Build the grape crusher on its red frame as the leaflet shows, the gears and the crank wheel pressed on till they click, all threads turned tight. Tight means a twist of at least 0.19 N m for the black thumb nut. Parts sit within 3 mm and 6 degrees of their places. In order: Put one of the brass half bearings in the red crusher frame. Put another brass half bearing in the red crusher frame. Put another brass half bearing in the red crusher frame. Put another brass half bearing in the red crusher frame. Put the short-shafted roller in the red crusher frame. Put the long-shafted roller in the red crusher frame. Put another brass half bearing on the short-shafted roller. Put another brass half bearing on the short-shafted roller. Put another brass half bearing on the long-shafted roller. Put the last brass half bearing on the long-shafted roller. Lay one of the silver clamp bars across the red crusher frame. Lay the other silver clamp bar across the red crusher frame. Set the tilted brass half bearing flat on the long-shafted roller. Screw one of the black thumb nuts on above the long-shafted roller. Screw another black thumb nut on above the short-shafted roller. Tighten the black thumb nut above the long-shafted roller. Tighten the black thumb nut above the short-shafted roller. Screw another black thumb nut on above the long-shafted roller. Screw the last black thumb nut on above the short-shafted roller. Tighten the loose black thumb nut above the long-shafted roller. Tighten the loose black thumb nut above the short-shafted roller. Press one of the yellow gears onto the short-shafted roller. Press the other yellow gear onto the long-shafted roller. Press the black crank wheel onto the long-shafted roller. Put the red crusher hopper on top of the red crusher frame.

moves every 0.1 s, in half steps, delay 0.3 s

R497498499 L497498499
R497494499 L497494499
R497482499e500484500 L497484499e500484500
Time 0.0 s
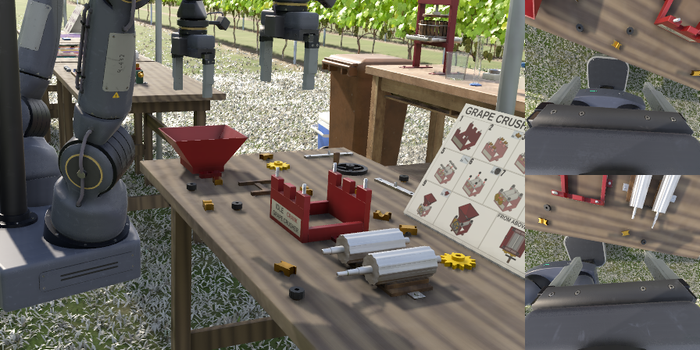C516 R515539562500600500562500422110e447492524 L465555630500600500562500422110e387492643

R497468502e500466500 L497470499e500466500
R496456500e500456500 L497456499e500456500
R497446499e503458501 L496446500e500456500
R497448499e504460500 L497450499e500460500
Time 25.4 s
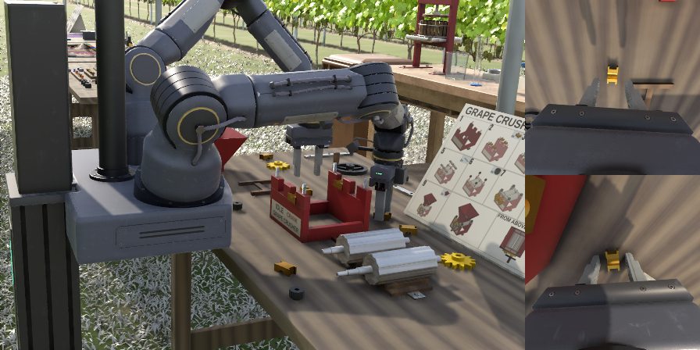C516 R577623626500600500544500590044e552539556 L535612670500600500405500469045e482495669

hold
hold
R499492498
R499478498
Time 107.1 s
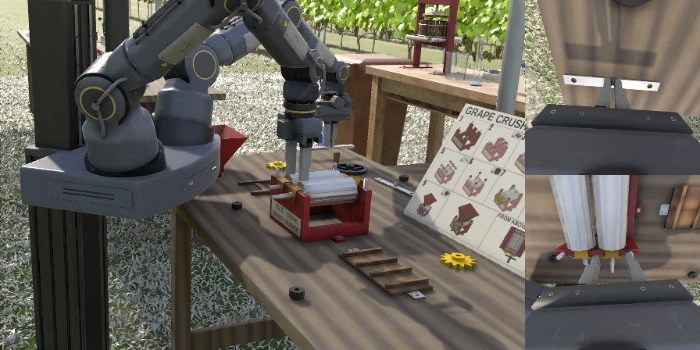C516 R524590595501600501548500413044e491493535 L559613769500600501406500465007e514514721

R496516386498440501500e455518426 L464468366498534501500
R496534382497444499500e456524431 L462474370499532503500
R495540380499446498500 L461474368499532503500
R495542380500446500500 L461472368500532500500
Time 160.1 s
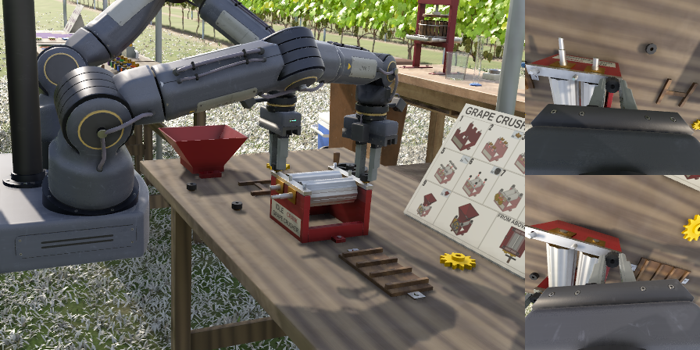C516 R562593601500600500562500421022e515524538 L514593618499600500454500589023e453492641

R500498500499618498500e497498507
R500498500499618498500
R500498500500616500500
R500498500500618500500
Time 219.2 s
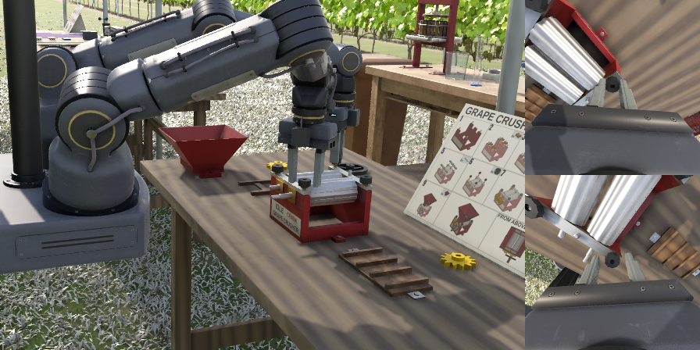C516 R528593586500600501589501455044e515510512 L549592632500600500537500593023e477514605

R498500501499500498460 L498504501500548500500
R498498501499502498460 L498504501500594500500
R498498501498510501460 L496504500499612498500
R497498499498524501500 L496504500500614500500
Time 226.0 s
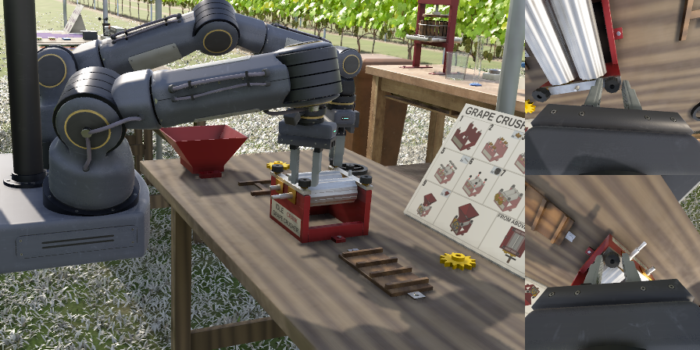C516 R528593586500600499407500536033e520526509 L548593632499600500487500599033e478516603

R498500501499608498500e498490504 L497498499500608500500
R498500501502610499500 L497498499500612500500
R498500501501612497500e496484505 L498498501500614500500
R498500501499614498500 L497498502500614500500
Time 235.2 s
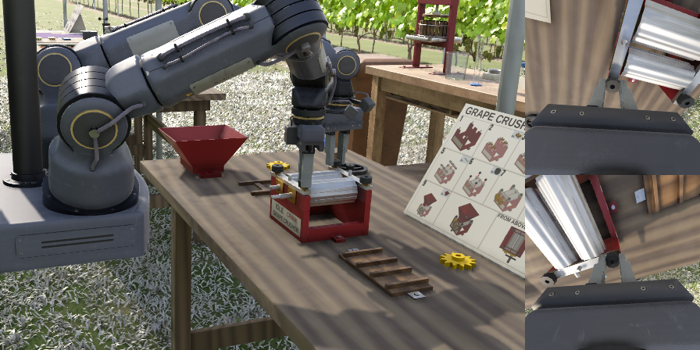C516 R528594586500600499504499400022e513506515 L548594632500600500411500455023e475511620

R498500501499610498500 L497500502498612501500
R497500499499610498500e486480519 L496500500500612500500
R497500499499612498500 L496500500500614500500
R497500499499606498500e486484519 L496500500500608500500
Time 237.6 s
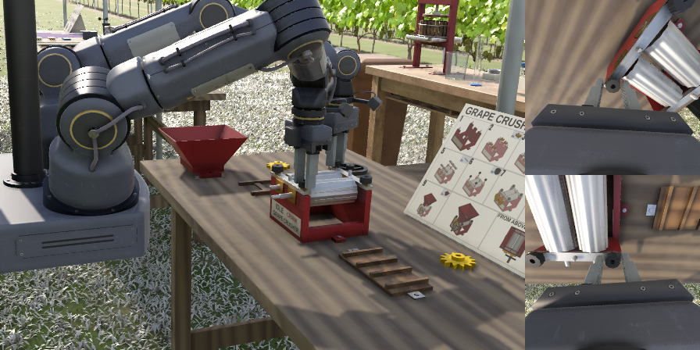C516 R528594586500600499556500417033e514508514 L548594632499600500449500414033e475511618

R498498501500388500500 L496500500500388500500
R497500499498390501500e510526496 L498498501500388500500
R497500499500388500500 L497498499500386500500
R498498501500390500500e510526496 L497498499500388500500
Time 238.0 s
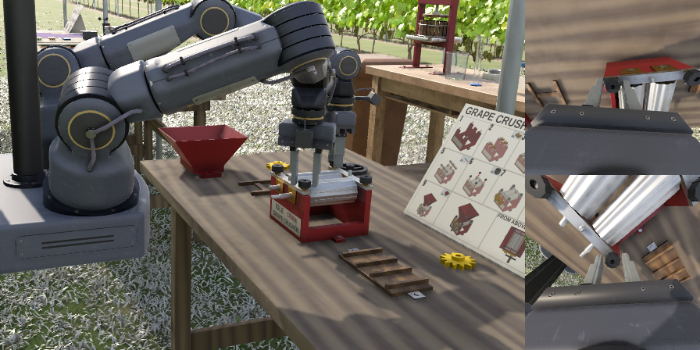C516 R528594586500600500599500486033e516513512 L548594632499600500531500405033e476511614

R498498501500390500500 L496498500502386499500
R497500499500390500500 L498500501502388499500
R497498499500390500500e506520498 L497500499500388500500
R497498499500390500500 L497498499500388500500
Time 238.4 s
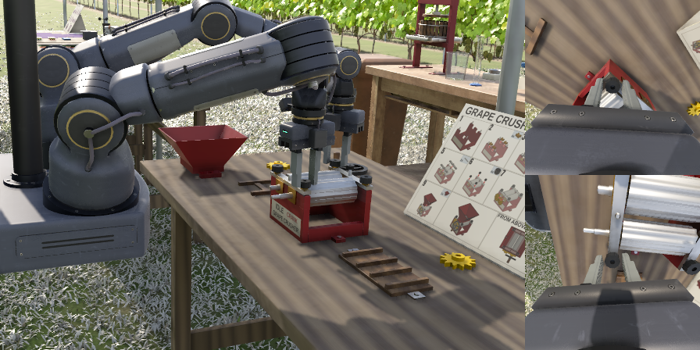C516 R528594586500600499576501565033e518518511 L548594632499600500592501462033e476512611

R498500501500388500500e506522498 L497498499500386500500
R497500499500388500500 L497498499502388499500e505514482
R498498501500386500500 L498498501502386499500
R497498499500390500500e504516502 L497498499500388500500
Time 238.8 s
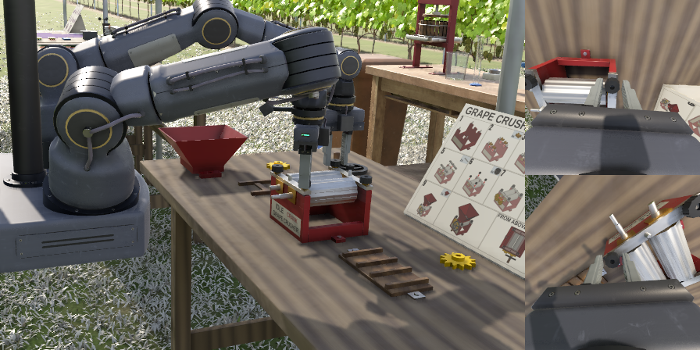C516 R528594586500600500503500600033e519521510 L548594632499600500590501544033e477513608

R497498499500392500500 L496498500500388500500
R497500499500396500500e504520500 L496500500500394500500
R498498501500436500500 L497500499502436499500
L498498501502478499500
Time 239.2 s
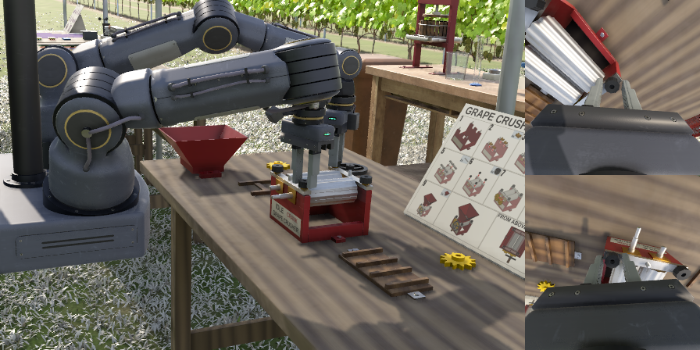C516 R528594586500600499427501568033e520525509 L548594632499600500525500597033e478515605

hold
R497498499500500500500
hold
L497498499
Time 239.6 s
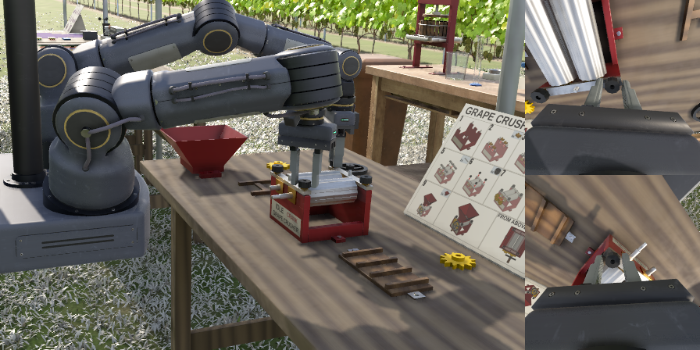C516 R528594586500600500407500536033e520527509 L548594632500600500485499599033e478516603

R498498501500502500467 L497498499500502500467
R498500501500510500500 L497498499500510500500
R497500499500524500500 L497500499500524500500
R497498499499560498500 L497498499499560498500
R498498501499594498500e498490508 L496498500499594498500
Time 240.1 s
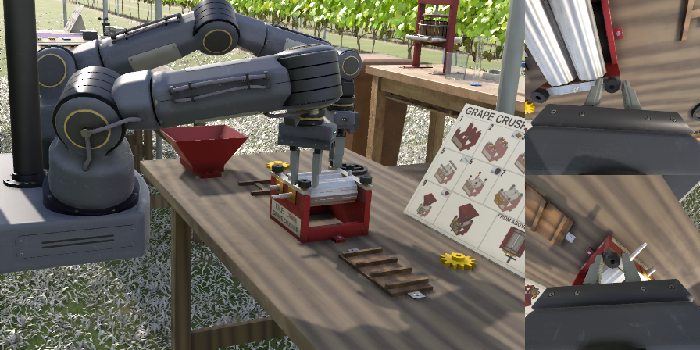C516 R528594586500600500407500536033e520527509 L548594632499600501486499599033e478516603

R498498501499608498500 L497498502500608500500
R498498501501612497500e498488504 L497498502500614500500e501504513
R498498501501612497500 L497498502500614500500
R497498499499612498500e496484505 L497498502500614500500
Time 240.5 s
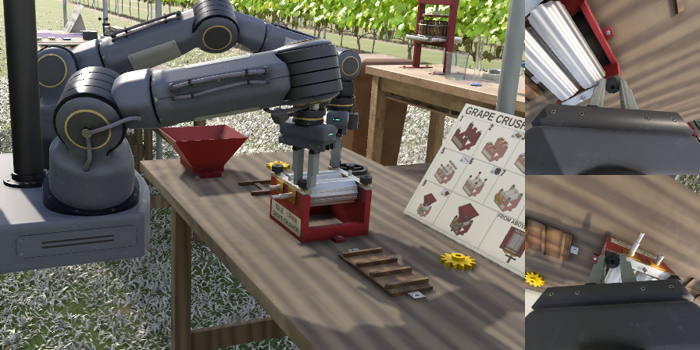C516 R528594586500600499429500571023e520526509 L548594632500600500528500596024e477514604

R497498499499612498500 L497498502500614500500
R497498499499612498500e496484505 L497498502500616500500
R497498499499610498500 L497498502500612500500
R497498499499612498500e495484508 L497498502500614500500
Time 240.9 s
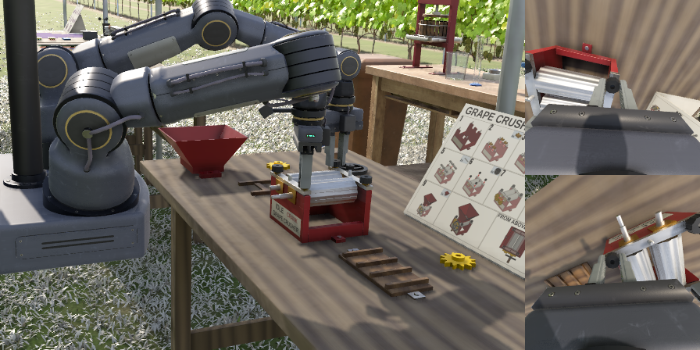C516 R528594586500600500505500600023e519522510 L548594632500600500591500542024e477513607

R498498501499612498500 L497498502500614500500
R498498501500610500500 L497498502501612502500
R497498499499612498500e494484509 L497498502501614502500
R497498499499612498500 L497498502500614500500
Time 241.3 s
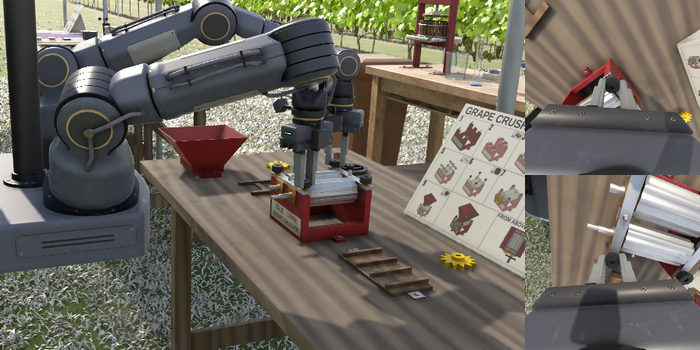C516 R528594586500600500579500562023e518518511 L548594632500600500591500458024e476512610

R497498499500610500500 L497498502500612500500
R497498499499612498500e492480510 L497498502500614500500
R497498499499610498500 L497498502500612500500
R497498499501612497500e492482510 L497498502500614500500
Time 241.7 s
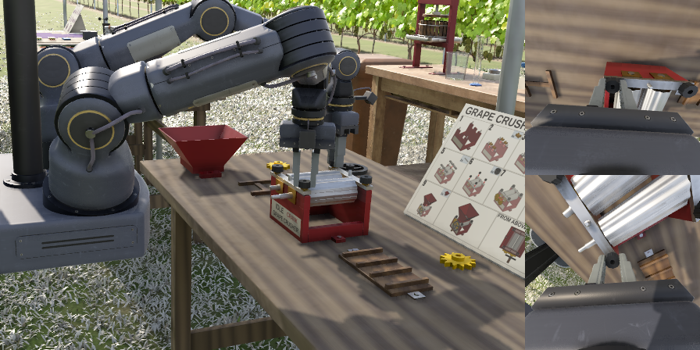C516 R528594586500600499599500484023e516514512 L548594632500600500529500404024e475511614

R497498499499612498500 L498498501500614500500
R497498499499610498500 L498498501500612500500e502508511
R497498499499612498500 L498498501500616500500
R498498501499610498500e489482516 L497498502500612500500
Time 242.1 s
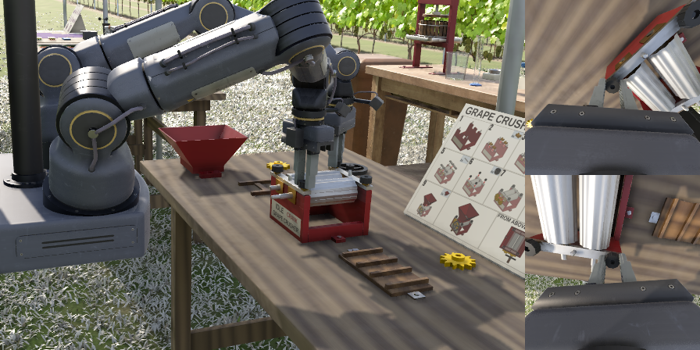C516 R528594586500600500552500415023e514509514 L548594632500600500445500416024e475511618

R498498501499612498500 L497498502500614500500
R498498501499612498500 L497498502500614500500
R497498499499610498500e487480517 L497498502500614500500
R497498499499612498500 L497498502500616500500
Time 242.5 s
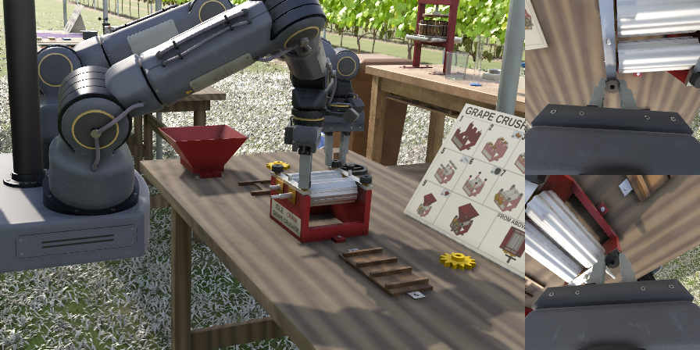C516 R528594586500600500472500404023e512504516 L548594632500600500401500485024e474511621

R497498499499612498500 L497498502500616500500
R498498501499602498500e487486517 L497498502500604500500
R498498501500566500500 L497498502500568500500
R498498501500522500500 L497498502500524500500
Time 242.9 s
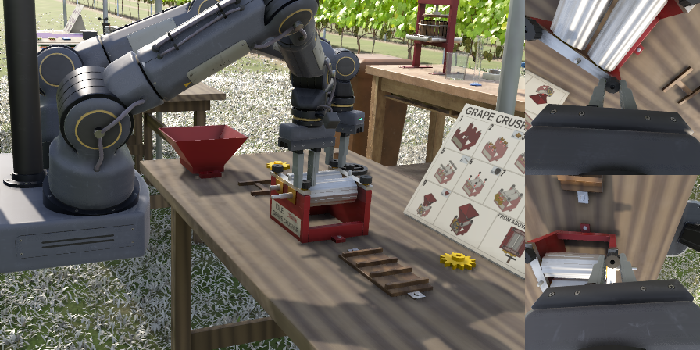C516 R528594586500600500410500457023e508498520 L548594632500600500425500566024e474512625

hold
hold
R498498501500490500510 L497498502500490500510
R498498501500474500500 L497498502500474500500
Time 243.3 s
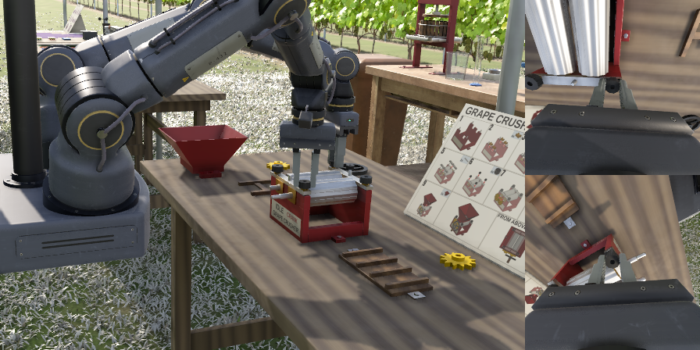C516 R528594586500600499400500505023e506496522 L548594632500600500466500594024e473512627

R498498501500440500500 L497498502500438500500
R498498501500406500500 L497498502500402500500
R497498499500392500500e520528483 L497498502500388500500
R497498499498388501500 L498498497500386500500
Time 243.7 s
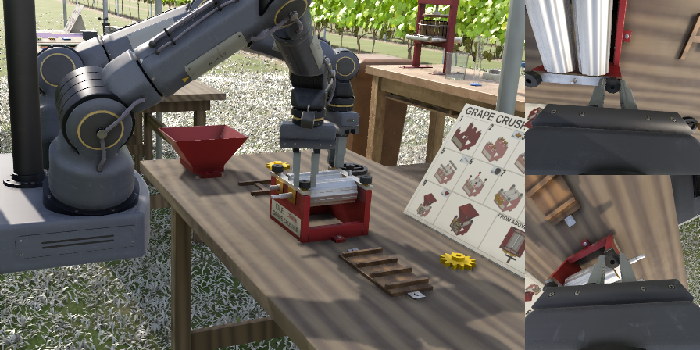C516 R528594586500600499400500496023e507497522 L548594632500600500459500591024e473512627

R499500498498390501500 L498500497500388500500
R497500499501388502500e517528486 L496498498500386500500
R497498499501390502500 L496498498500386500500
R499498498500390500500e516528488 L496498498500388500500e508504476
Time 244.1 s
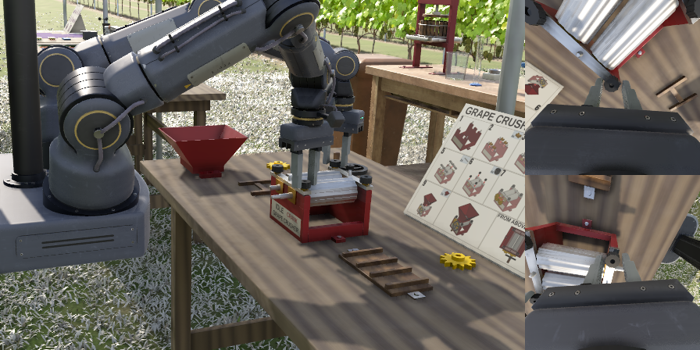C516 R528594587500600499430500428033e510501519 L548594633500600500406500535034e474512624

R497498499500388500500 L497500499500386500500
R497500499500390500500 L497498499500386500500
R497500499500388500500e513528491 L497498499500386500500
R497498499498386501500 L496498500500386500500
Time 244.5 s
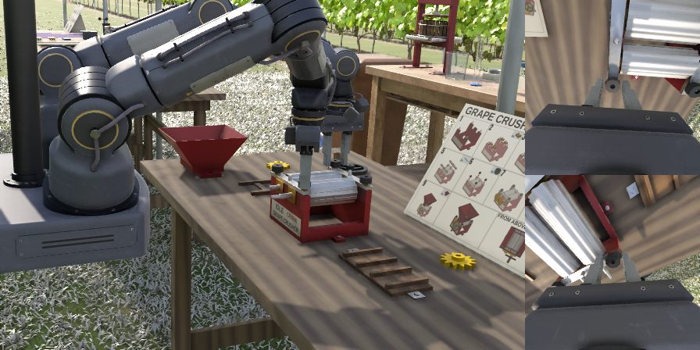C516 R528594587500600500507500400033e513506515 L548594632500600500412500452034e474511620

R500498500500388500500 L497498499500386500500
R498500501500390500500e510526494 L497498499500388500500
R497498499500390500500 L498500501501388502500
R497498499500390500500e510526494 L498500501500388500500
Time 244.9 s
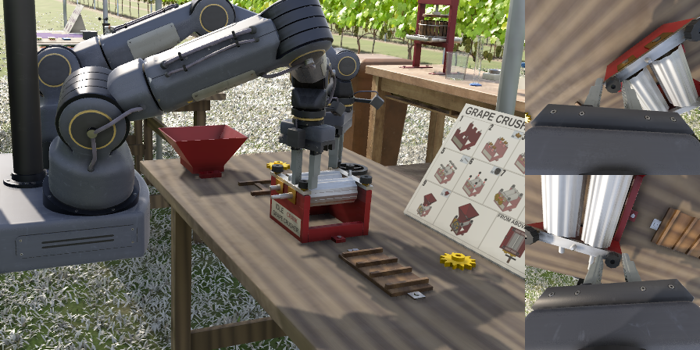C516 R528594586500600499579500439033e515511513 L548594632500600500479500402034e475511616

R497498499500390500500 L497498499500388500500
R497500499500388500500 L497498499500386500500
R498500501500388500500e508524497 L497498499502388499500
R498498501500388500500 L496498500502386499500
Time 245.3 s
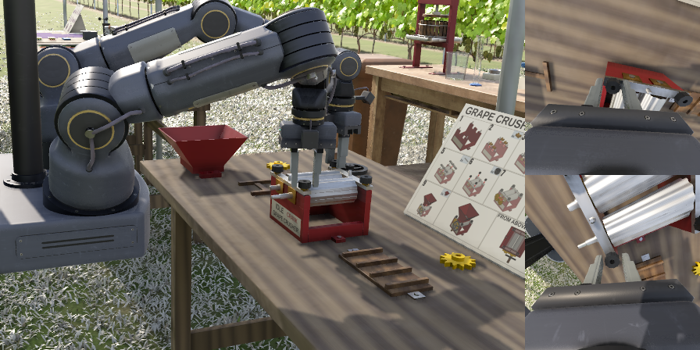C516 R528594586500600500598500518033e517516511 L548594632500600500560500420034e476512613

R497498499500390500500e506522498 L497498499500388500500
R497498499500388500500 L498498501500386500500
R497500499500390500500e506522501 L498498501500388500500
R498498501500390500500 L496498500502388499500
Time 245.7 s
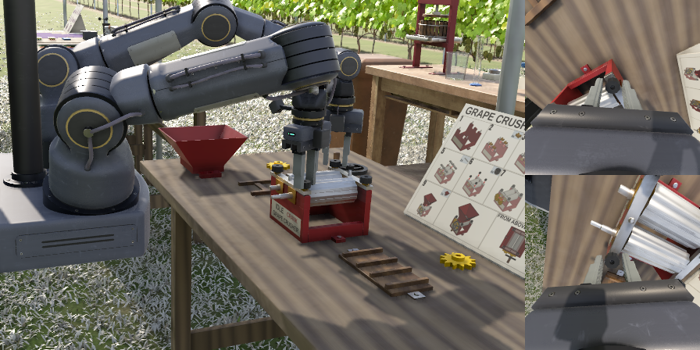C516 R528594586500600500553500585033e519520510 L548594632500600500600500492034e477512609

R498498501500388500500e504520500 L497500499502386499500e505512482
R497498499500388500500 L497498499500384500500
R497500499500390500500e503516498 L497498499500388500500
R498500501500394500500 L497498499502394499500
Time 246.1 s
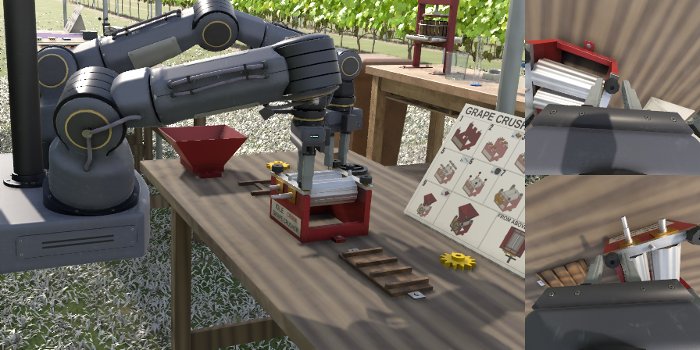C516 R528594586500600499472500596033e520524510 L548594632499600500572500570034e477514607

R497498499500434500500 L497498499502434499500
hold
hold
L497500502500500500500
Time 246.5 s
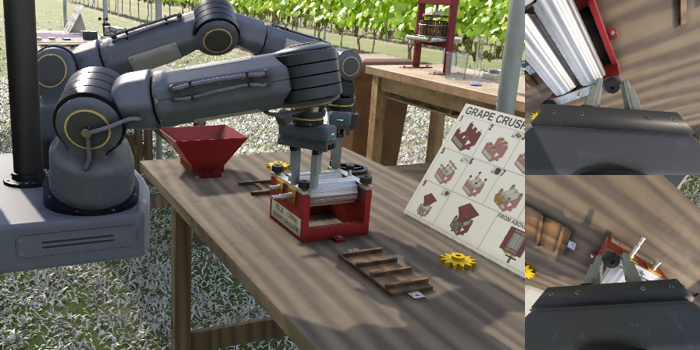C516 R528594586500600500411500545033e520527509 L548594632499600500496500600034e478516603

hold
R498498501500502500467 L497498499500502500467
R498498501500510500500e502508503 L497498499500510500500
R497500499500524500500e502506506 L497498499499524498500
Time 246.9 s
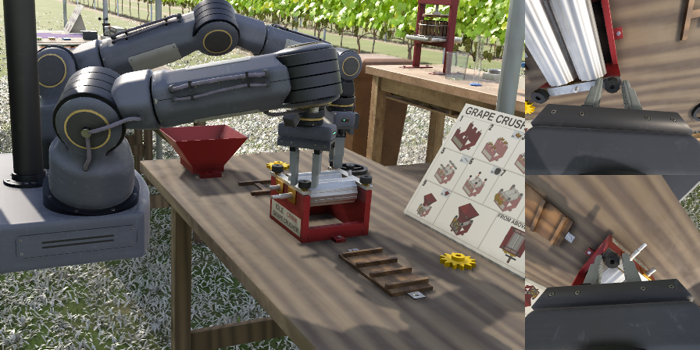C516 R528594586500600500407500536033e520527509 L548594632500600501486499599034e478516603

R497500499500558500500 L497498499499558498500
R498498501499592498500e498490504 L497498499500590500500
R498498501499610498500 L497498502500606500500
R498498501499612498500e498488504 L497498502500610500500
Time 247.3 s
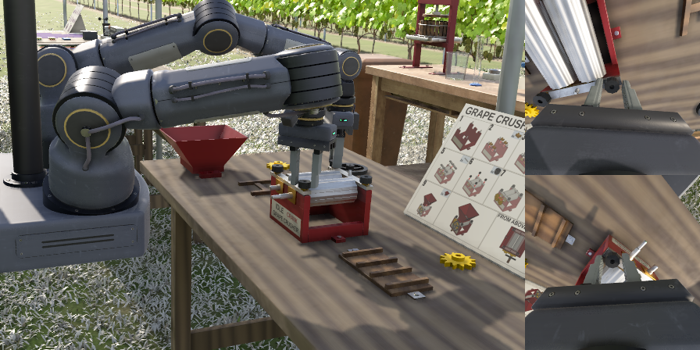C516 R528594586500600500410500544028e520527509 L548594632500600500495500600034e478516603

R498498501499612498500 L497498502500612500500
R498498501499612498500e496486505 L497498502500612500500e500502512
R498498501499612498500 L497498502500610500500
R497498499499612498500e495484508 L497498502500610500500
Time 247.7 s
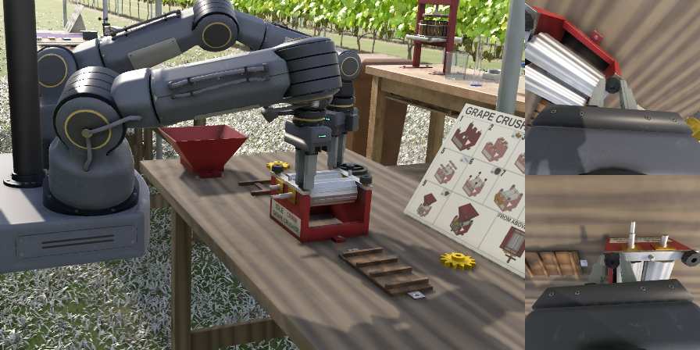C516 R528594586500600499464500593023e520524510 L548594632500600500563500578024e477514606

R497498499499612498500 L497498502500608500500
R497498499499612498500e495484508 L497498502500608500500
R497498499499610498500 L497498502500610500500
R497498499499610498500e495482510 L497498502500610500500
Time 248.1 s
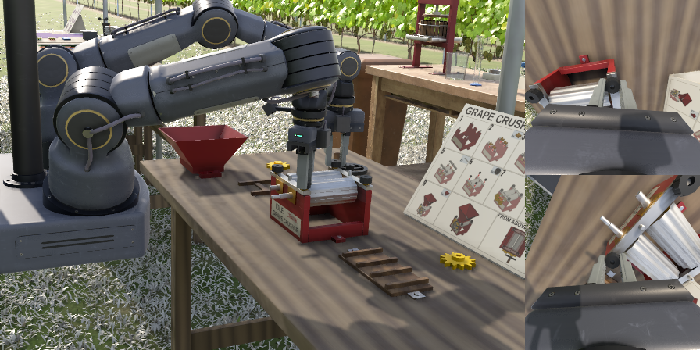C516 R528594586499600500546500589023e519521510 L548595632500600500600500506024e477513608

R497498499499614498500 L497498502500612500500
R497498499499612498500e493482512 L497498502500612500500
R497498499499612498500 L497498502500612500500
R497498499499614498500e493482512 L497498502500612500500
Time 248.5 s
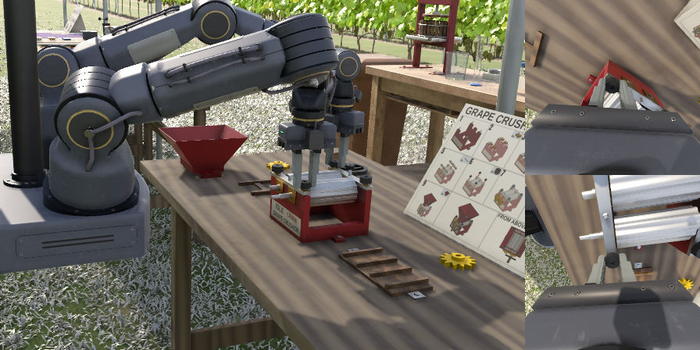C516 R528594586500600500597500525023e517516511 L548595632500600500573500431024e476512612

R497498499499614498500 L497498502500612500500
R497498499499612498500 L497498502500610500500
R497498499499612498500e490480514 L497498502500612500500
R497498499499610498500 L497498502500612500500
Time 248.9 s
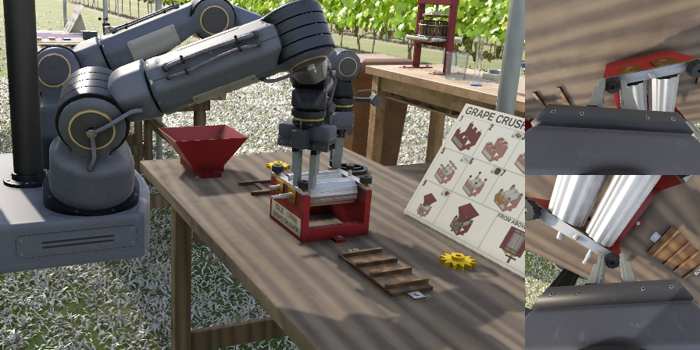C516 R528594586500600500583500444023e516512513 L548595632500600500499500400024e475511616

R497498499499612498500e490482514 L498498501500612500500e500508512
R497498499499612498500 L498498501500608500500
R497498499499614498500 L498498501500614500500
R498498501500614500500e487480517 L497498499500608500500
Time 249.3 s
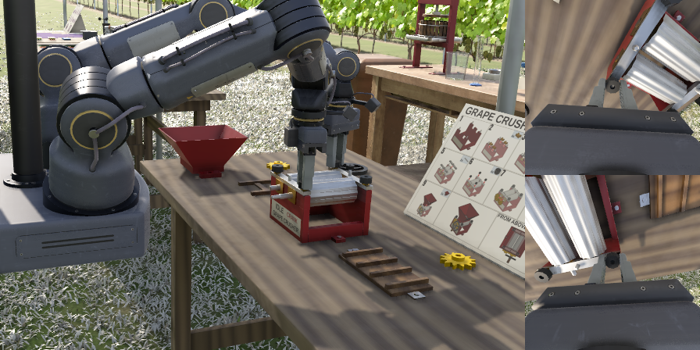C516 R528594586500600500514500401023e513507515 L548595632500600500425500434023e475511620

R498498501500614500500 L497498499500566500500
R498498501500612500500e487482517 L496498498500524500500
R498498501499612498500
R498498501499604498500e487484517
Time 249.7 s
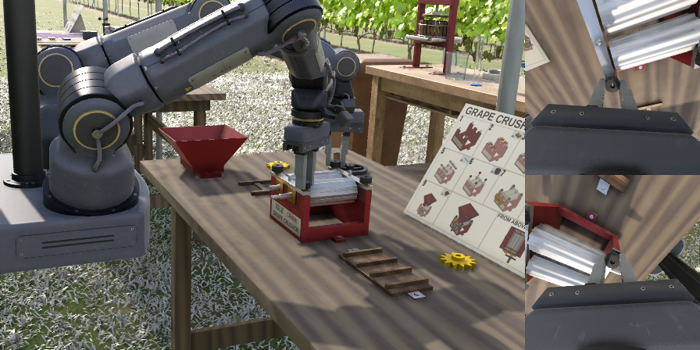C516 R528595586500600500436500423023e510502518 L548595633500600500400500507023e474511622

R498498501500568500500
R499498498500526500500
hold
hold
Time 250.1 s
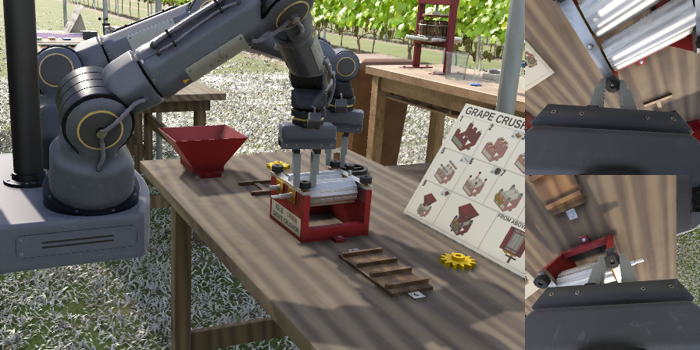C516 R528595587500600499400500493024e507497522 L548595633500600501401500517022e474511623

L497498499498524501500
L497498499498544501500
L497498499500536500500
hold
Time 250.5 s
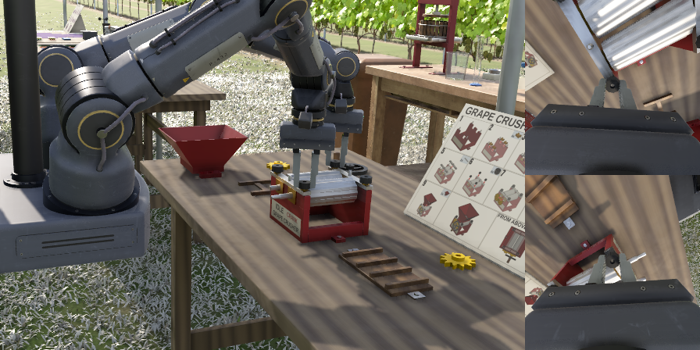C516 R528595586500600499400500505023e507497522 L548595633500600501401500517022e474511623

L496498498500508500500
hold
hold
R497498499500490500510
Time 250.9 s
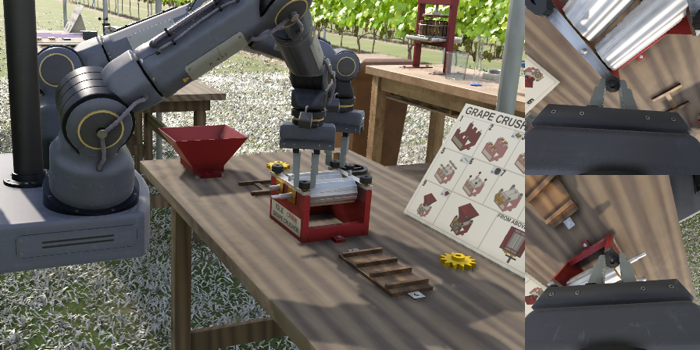C516 R528595586500600499400500505023e507497522 L549595633500600500406500535023e474512624

R497498499500474500500
R497498499500440500500
R497498499500408500500e516522485
R499498498500392500500
